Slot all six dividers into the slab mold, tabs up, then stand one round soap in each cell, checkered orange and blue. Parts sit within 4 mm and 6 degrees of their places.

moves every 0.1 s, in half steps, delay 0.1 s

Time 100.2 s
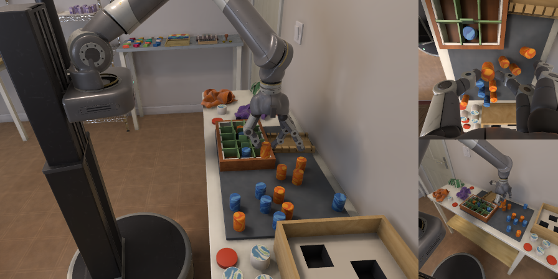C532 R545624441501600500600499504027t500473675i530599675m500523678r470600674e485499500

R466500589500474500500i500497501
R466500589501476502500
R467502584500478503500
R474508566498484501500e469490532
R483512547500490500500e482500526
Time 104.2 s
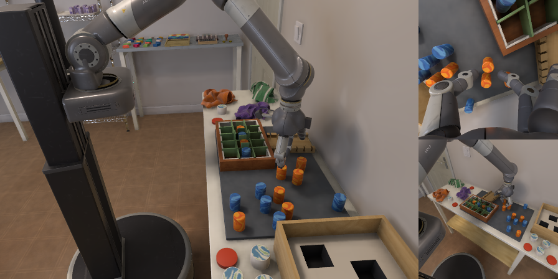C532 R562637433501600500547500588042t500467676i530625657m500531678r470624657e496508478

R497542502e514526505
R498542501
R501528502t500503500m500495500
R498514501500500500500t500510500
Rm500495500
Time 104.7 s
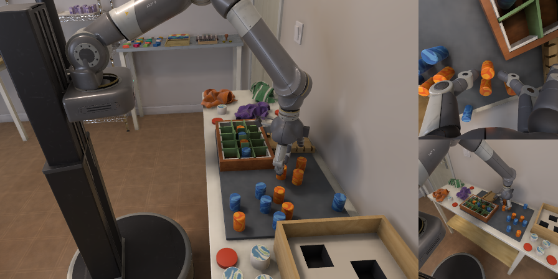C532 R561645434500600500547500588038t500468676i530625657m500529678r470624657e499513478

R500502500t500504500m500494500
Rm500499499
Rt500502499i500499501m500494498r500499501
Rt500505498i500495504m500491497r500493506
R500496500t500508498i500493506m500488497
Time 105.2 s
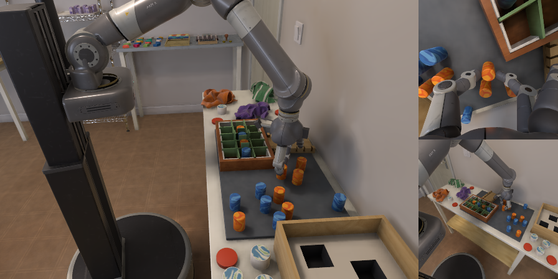C532 R561646434500600500547500588029t500473676i530624657m500526678r470624658e499513478

R500480500t500507498i500493506r500492506
R500458500t500507498i500492506m500489497r500492506
R498430501500498500500t500507498i500492506r500492506
R495414506500494500500i500492506r500492505
R479422533500490500500i500492505r500492505e460444527
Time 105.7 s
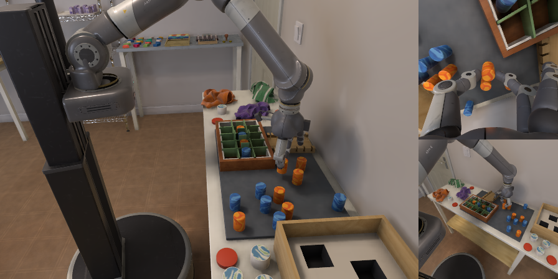C532 R561634434501600500546500589028t500474675i530613667m500525678r470612667e494504479

R464444559498486501500i500493505r500492505
R455472580500482503500r500492505
R451492583501484502500i500496502r500492505
R460508567501488502500i500501499r500494503
R473514547500492500500
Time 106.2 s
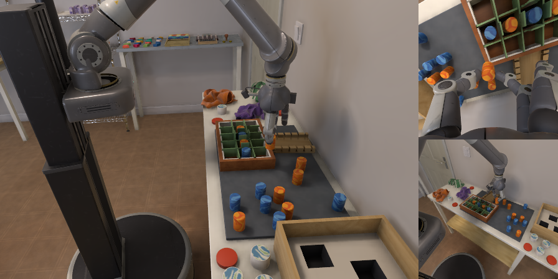C532 R550624452501600500534500594028t500474675i530604673m500525678r470600674e483491489

R486512525i500498501
Rr500498500e501504512
R499500498501500502500
Ri500497501r500498501
hold
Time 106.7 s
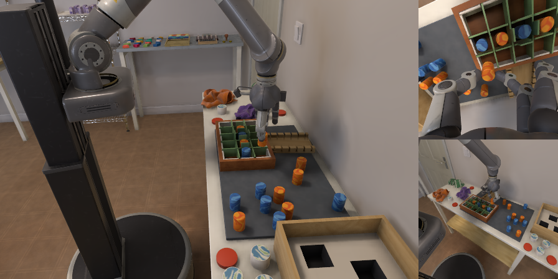C532 R547626456501600500531500595028t500474675i530602673m500525678r470595676e482491491

R500504500i500498501
R500530500i500496502
R499556498
R499558498
R500544500
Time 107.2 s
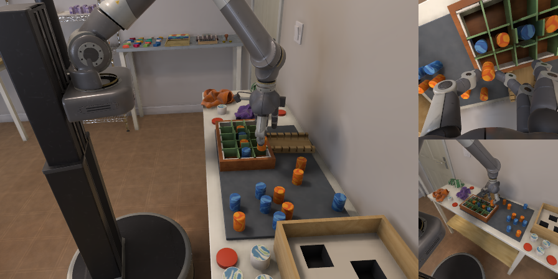C532 R547634456500600500531500595028t500474675i530597676m500525678r470595676e486496490

R500526500
R500516500t500505499i500499500m500492498
R500508500t500502499m500497499
R500504500t500499500i500501500m500501500
Rt500498500i500501500m500502500
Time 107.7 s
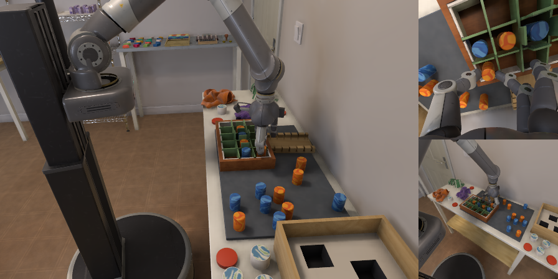C532 R547640456500600500531500595029t500473675i530596676m500525678r470595676e489499490

Rt500497500m500503500
hold
Ri500503498r500504498
R499496498t500499500i500515491r500516491
R499474498t500499500i500517490r500517491
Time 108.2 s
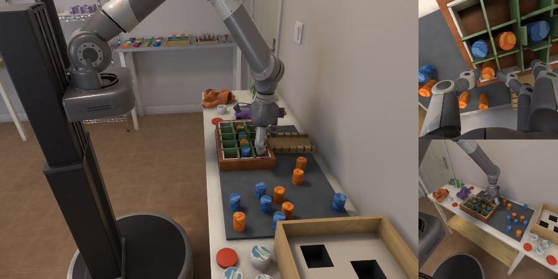C532 R547640456501600500531500595035t500470676i530598675m500529678r470597676e488499490

R502454499t500496500i500518488m500503500r500516490
R518456494498498501500i500514489r500515489
R538472487498494501500i500510492m500502500r500511491e506508501
R560488476500488500500i500507494r500509493e523526488
R573494471500484500500r500505496
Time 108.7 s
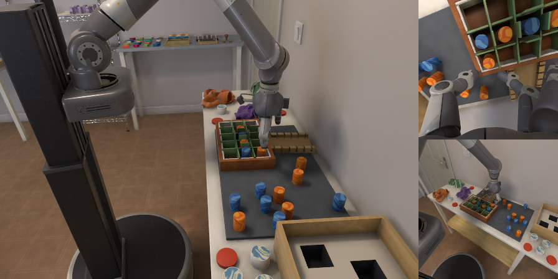C532 R553631454500600500528500596041t500467676i530622659m500531678r470621660e488498489

R580498467500482500500
R582502467500480500500
R579510469500480500500
R570516474502482499500
R550526481500488497500
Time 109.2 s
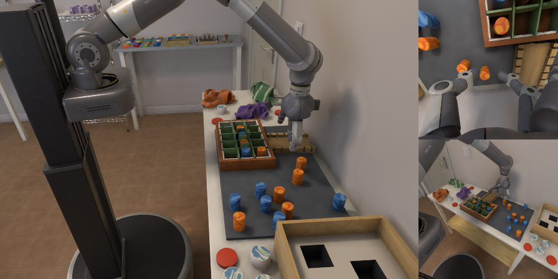C532 R575632445499600500510500600042t500467676i530624657m500531678r470625657e499513478

R529530489500494497500
R512520496
hold
hold
hold
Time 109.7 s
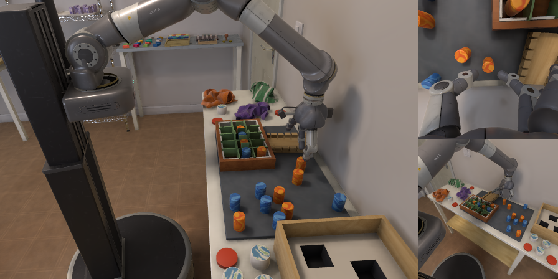C532 R581637443500600500506500600042t500467676i530624657m500531678r470625657e502518475

R498520501e503512508
R496540501
R497542500
R500528500t500504500m500495500
R500514500t500510500
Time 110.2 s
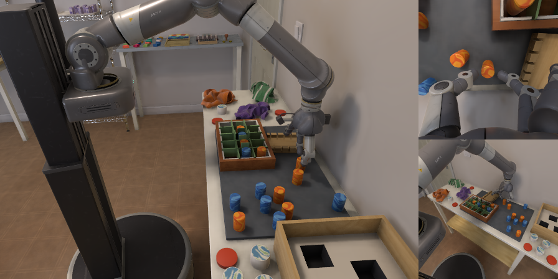C532 R580644443500600500506500600041t500467676i530624657m500531678r470625657e503522476

R498506501m500495500
R500502500t500504500m500494500
Rm500498500
Rt500502499i500499501m500494498
Rt500506498i500495505m500491497r500496503
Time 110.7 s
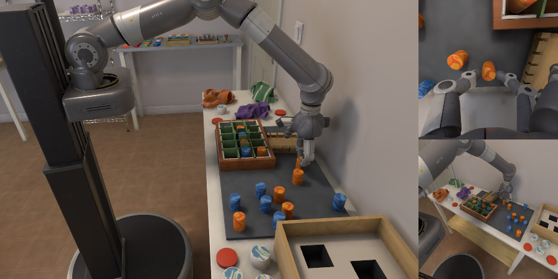C532 R580645443500600500506500600030t500473676i530624657m500526679r470625657e504523476

R500496500t500508498i500493506m500488496r500491507
R498478501i500492506
R498456501t500508498i500492506r500492506
R497428502i500492506r500492506
R493410508500502500500i500492505r500492505
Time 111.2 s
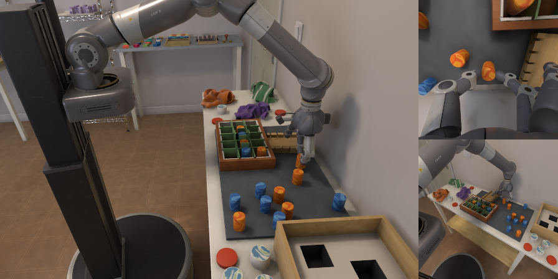C532 R580639443501600500506500600027t500474676i530615665m500525678r470615665e501516476

R474422532500506500500i500492505r500492505e466440535
R451448558498508501500i500492505r500492505
R438476578500510503500i500492505r500492505
R433492581501510502500i500492505r500492505
R430500581501510502500
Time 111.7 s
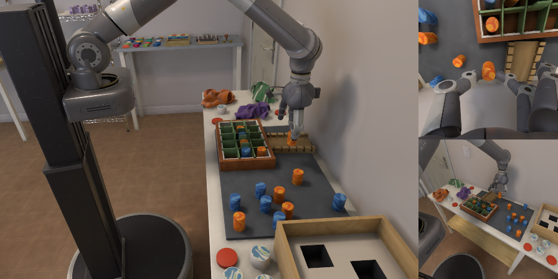C532 R569624457501600500512500599027t500475676i530602673m500525678r470602673e489500489

R430500583500510503500e452464560
R431502585498510501500e452470560
R436502579500510500500e453472547
R448508561501506502500
R463514542
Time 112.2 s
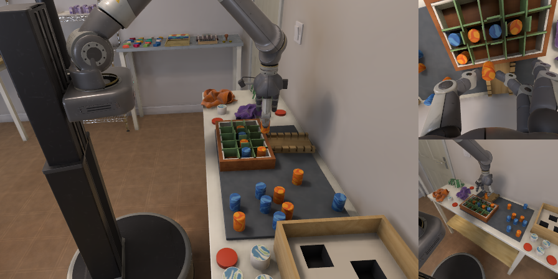C532 R550624479501600500522500598027t500475676i530598675m500525678r470598675e476491502

R482510523501502502500
hold
R499500498
hold
R500506500
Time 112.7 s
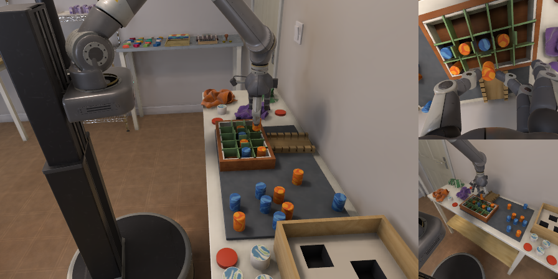C532 R547626483501600500523500597027t500475676i530598675m500525678r470598675e475491503

R499530498
R498556497
R500558497
R502546499
R498528501
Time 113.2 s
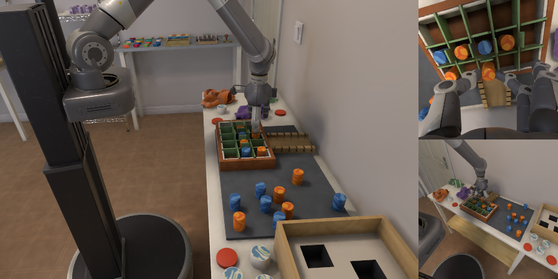C532 R546637483500600500523500597027t500475676i530598675m500525678r470598675e481497503

R500516500t500506498m500491497e504512509
R500508500t500502499m500497499e501508509
R500504500t500499500m500501500e501502502
R500500500t500498500m500502500
Rt500496500m500503500
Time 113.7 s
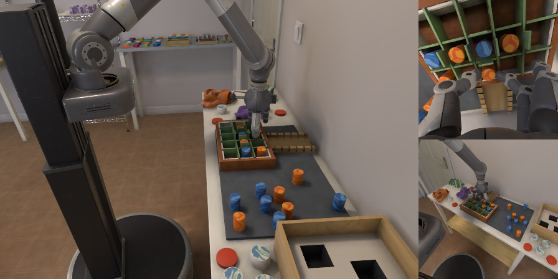C532 R546641483500600500523500597030t500474676i530598675m500526678r470598675e482499504

Rt500497500
Rt500497500i500503498m500501500r500503498
R500496500i500514491r500514491
R500474500i500520487r500520487
R500454497t500497500i500519487m500503500r500519487
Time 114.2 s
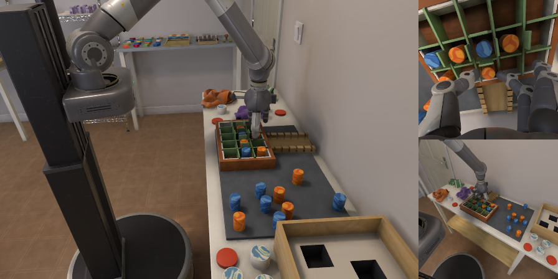C532 R546640483500600500523500597036t500470676i530605671m500529678r470605671e481497504

R509456479t500497500i500513490r500514490
R518470457498500501500i500508494r500508493
R532486435i500505496
R540494419r500502498
R541498411i500501499e537522456
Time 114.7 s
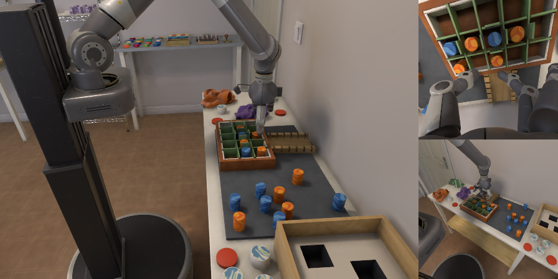C532 R552631472500600500523500597041t500467676i530624657m500531678r470623658e484496496

R541500411r500501499e537526456
R541500413e535526452
R541500413i500502498e532526449
R541500411e533530446
R542500412e530532446
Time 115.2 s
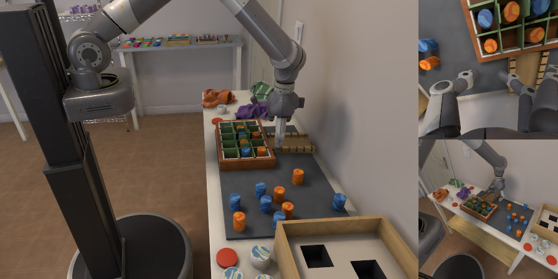C532 R563631447500600500523500597042t500467676i530622659m500532678r470624657e494504482

R540506416e530538446
R537514421e529542449
R528526443
R516532468
R506522488
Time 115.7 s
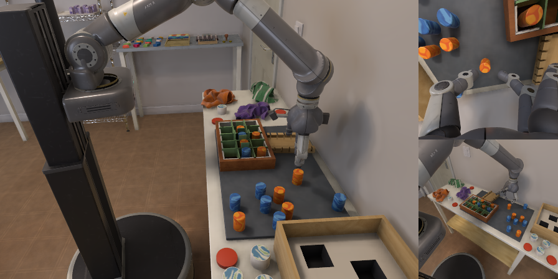C532 R573635427499600500523500597042t500467676i530622659m500532678r470624657e501515470

hold
hold
hold
R500520500
R500540500
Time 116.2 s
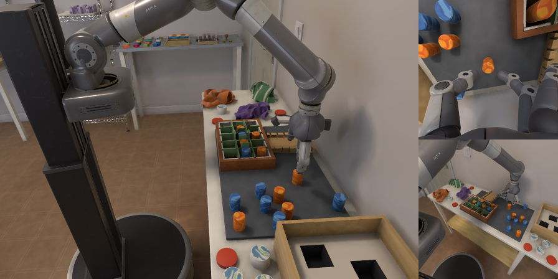C532 R573637426500600500523500597042t500467676i530622659m500532678r470624657e501516470

R500542500
R501528502t500504500m500495500
R498514501t500505500
R500506500t500505500m500495500
R500502500t500505500m500495500
